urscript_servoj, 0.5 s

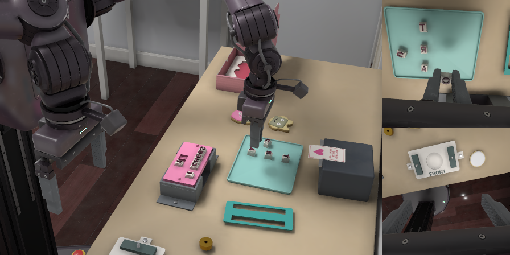R joints -11 132 35 128 -74 43 152, 363 -255 251, 0 0 -100, 0 -100 0, 110. L joints 113 36 -119 96 -72 16 -27, 514 192 87, 1 0 -100, 9 -100 0, 17. Torso joints 706. Base. Camera 796 -746 795, -35 74 -57, 90 43 0
servoj([-0.1884, 2.3009, 0.6119, 2.2392, -1.2985, 0.7461, 2.6499]) # right
rq_move(0) # right
servoj([1.9669, 0.6282, -2.0840, 1.6717, -1.2620, 0.2792, -0.4779]) # left
rq_move(216) # left
set_torso([0.706])
set_base([0.000, 0.000, 0.0000])

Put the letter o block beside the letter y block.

servoj([-0.1893, 2.3026, 0.6120, 2.2367, -1.2985, 0.7469, 2.6486]) # right
servoj([1.9242, 0.6575, -1.9003, 1.9794, -1.3594, 0.2087, 0.8114]) # left
rq_move(255) # left
set_base([0.000, 0.000, 0.0001])
